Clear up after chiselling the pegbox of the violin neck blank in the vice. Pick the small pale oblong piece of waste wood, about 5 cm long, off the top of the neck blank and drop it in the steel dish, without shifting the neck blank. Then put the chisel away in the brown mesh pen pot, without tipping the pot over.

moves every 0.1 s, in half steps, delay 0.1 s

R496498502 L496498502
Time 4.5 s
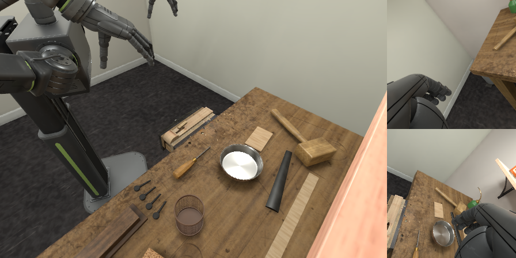C547 R464554352500600500595500531081t513490603i518589604m503590605r489590602l476588586e380540316 L472561453500600500405500469080t513510603i518411604m503410605r489410602l476412586e397511501

hold
L496494502
R496500500e498496498 L496490500e500490498
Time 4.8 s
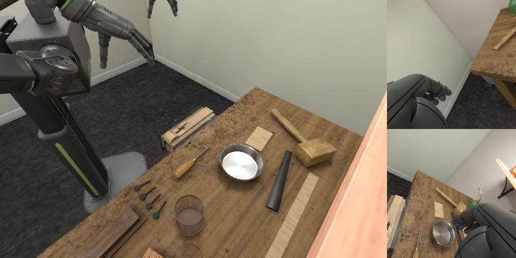C547 R464554352500600500595500531081t513490603i518589604m503590605r489590602l476588586e380540316 L472561453500600500405500469080t513510603i518411604m503410605r489410602l476412586e397511501

Re496492497 L496484500e500482498
Re495486495 L496478500e502476498
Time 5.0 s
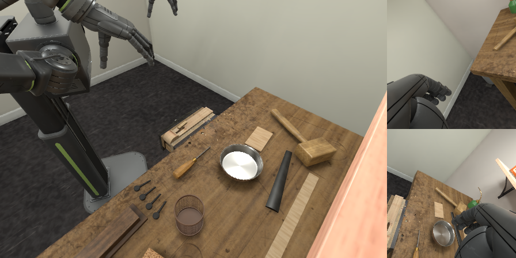C547 R464554352500600500595500531081t513490603i518589604m503590605r489590602l476588586e379539316 L472559453500600500405500469080t513510603i518411604m503410605r489410602l476412586e397510501

Re495484495 L498472502e502472500
R498500502e493480495 L498468502e502468500
